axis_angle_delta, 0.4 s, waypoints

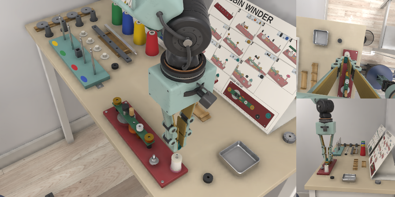R 696 -462 942, 1 1 -100, -100 0 -1, 14. Camera 358 -846 1602, 39 59 -71, 83 -56 -1

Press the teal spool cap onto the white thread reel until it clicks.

position: -0.5 -1.2 -1.3; rotation: -0.78 0.63 -0.01 0.8; gripper: 0.8
